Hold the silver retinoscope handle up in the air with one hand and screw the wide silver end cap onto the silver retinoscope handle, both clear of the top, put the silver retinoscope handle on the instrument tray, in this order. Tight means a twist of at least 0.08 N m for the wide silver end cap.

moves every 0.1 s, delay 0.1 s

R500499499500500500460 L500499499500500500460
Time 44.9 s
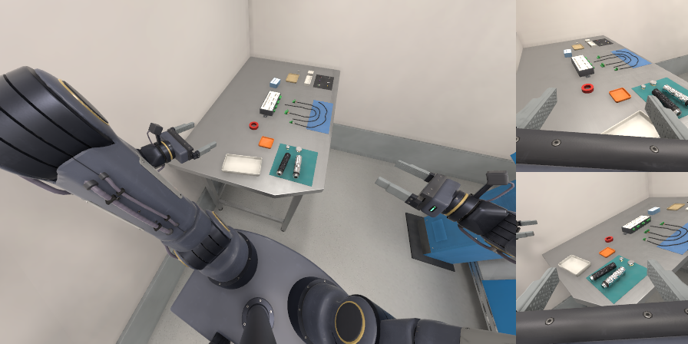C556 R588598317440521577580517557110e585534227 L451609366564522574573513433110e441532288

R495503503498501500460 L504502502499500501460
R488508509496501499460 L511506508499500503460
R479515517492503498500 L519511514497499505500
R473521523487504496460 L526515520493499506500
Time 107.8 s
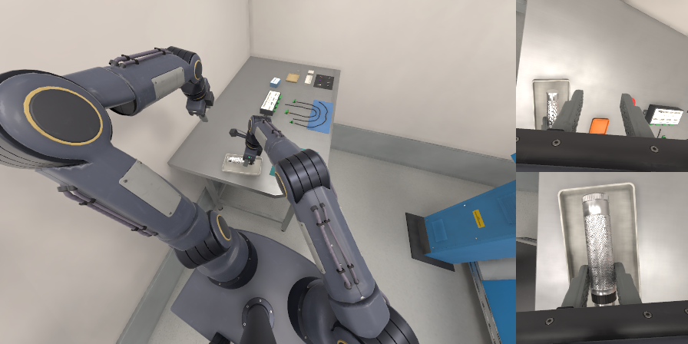C556 R486660371473596505515500599029e522575298 L451605387495591540513461591045e439532289

hold
R501498499500500500500
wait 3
R500501499
R500503499
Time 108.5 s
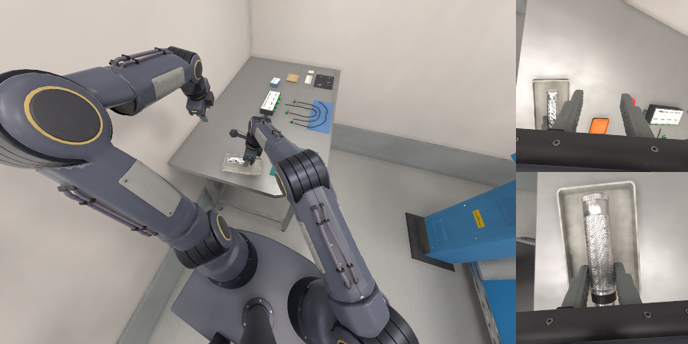C556 R486661371473596504515500599029e522575298 L451605387495591540513461591045e439532289

R500504499
R501504499
R501504498
R500504498
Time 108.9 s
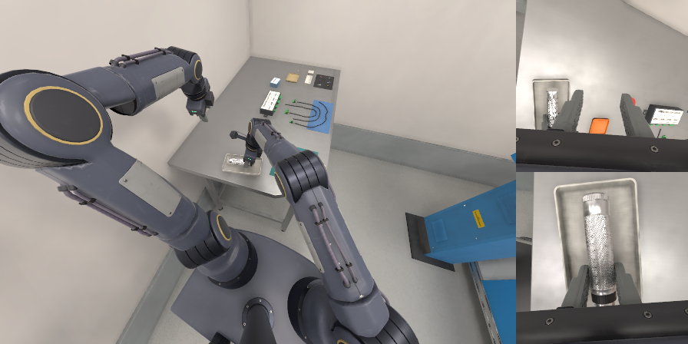C556 R486663371473596504515500599029e522576299 L451605387495591540513461591045e439532289

R500504499
R500505499
R501504499
R501504498
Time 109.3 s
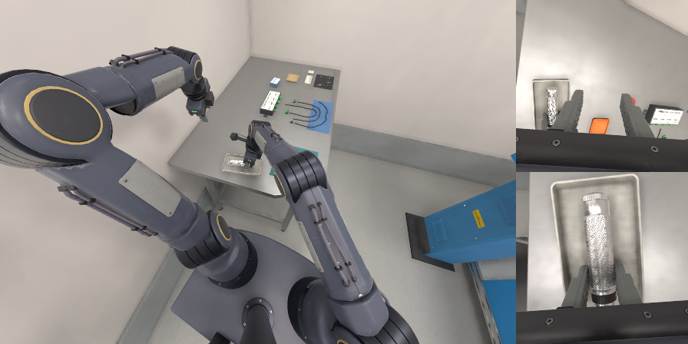C556 R486665371473596504515500599029e521577299 L451605387495591540513461591045e439532289

R500504498
R500499499
hold
hold
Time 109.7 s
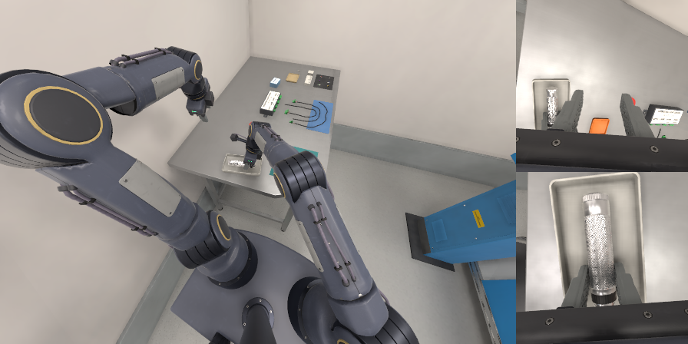C556 R486666371473596505515500599029e521578299 L451605387495591540513461591045e439532289

hold
hold
hold
R500499498500500500515
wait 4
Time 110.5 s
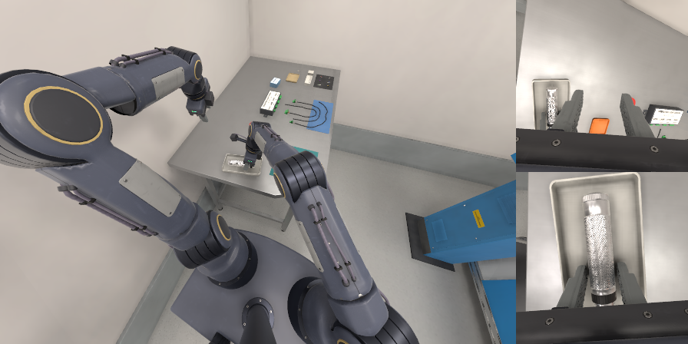C556 R486666371473596504515500599036e521578299 L451605387495591540513461591045e439532289

hold
hold
R503491499
R506480498
R508467498
